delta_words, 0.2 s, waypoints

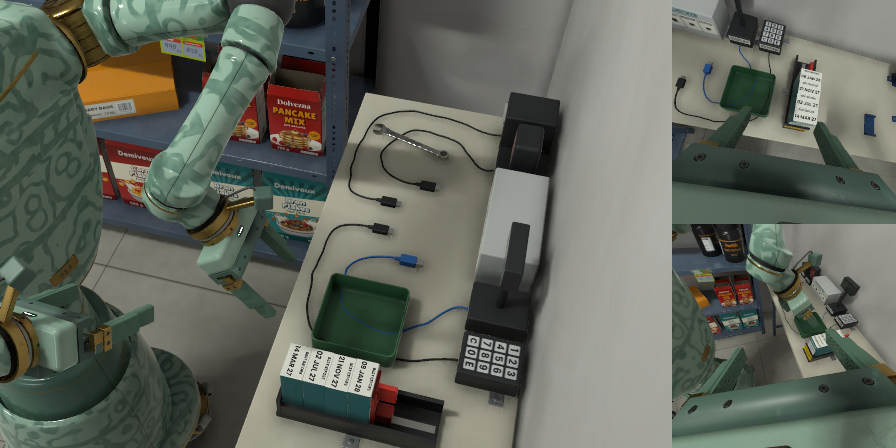R -269 760 501, 48 52 71, 88 -25 -41, 110. L -81 897 630, 58 80 -16, -26 0 -96, 88. Base. Camera 1124, 0 77 63, 100 0 0

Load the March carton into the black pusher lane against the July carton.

R right 0 tipaway 0 L right 6 up 4 away 9 tipaway 0 B500500500
